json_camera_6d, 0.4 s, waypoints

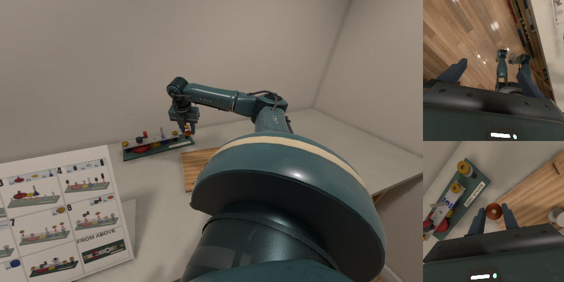R -102 -46 705, 5 62 78, 98 12 -16, 36. L -374 262 -114, 0 83 56, 41 -51 75, 110. Base. Head -66 34. Camera 491, 0 -83 -56
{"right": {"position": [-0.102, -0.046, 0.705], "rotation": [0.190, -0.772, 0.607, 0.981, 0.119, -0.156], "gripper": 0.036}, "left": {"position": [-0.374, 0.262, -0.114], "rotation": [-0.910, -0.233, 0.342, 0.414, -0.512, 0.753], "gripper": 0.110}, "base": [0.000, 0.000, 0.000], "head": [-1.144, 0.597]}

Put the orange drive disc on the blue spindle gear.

{"right": {"position": [-0.242, -0.093, 0.760], "rotation": [0.186, -0.772, 0.608, 0.982, 0.116, -0.152], "gripper": 0.025}, "left": {"position": [-0.374, 0.262, -0.115], "rotation": [-0.911, -0.232, 0.342, 0.413, -0.512, 0.753], "gripper": 0.110}, "base": [0.000, 0.000, 0.000], "head": [-1.144, 0.597]}
